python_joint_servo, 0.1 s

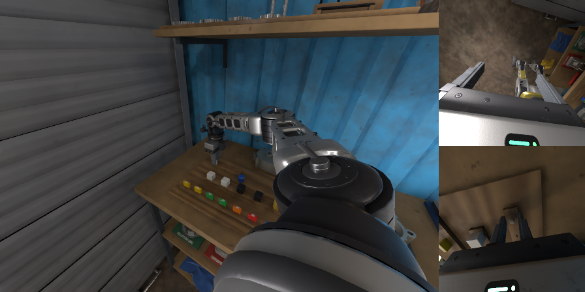R joints 67 70 -80 54 -89 76 -16, 427 -590 42, 0 0 -100, 0 -100 0, 24. L joints -9 127 29 113 130 -90 35, 340 300 354, 0 0 -100, 0 -100 0, 110. Torso joints 463. Base. Head -58 32. Camera 87 -76 508, 45 -72 -53, -85 -53 0
right.servo_j([1.163, 1.214, -1.392, 0.947, -1.562, 1.323, -0.283])
right.gripper.move(0.024)
left.servo_j([-0.150, 2.218, 0.505, 1.964, 2.275, -1.574, 0.613])
left.gripper.move(0.110)
torso.move(0.463)
base.move(0.000, 0.000, 0.000)
head.move(-1.013, 0.559)

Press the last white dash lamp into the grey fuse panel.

right.gripper.move(0.000)
head.move(-1.011, 0.559)
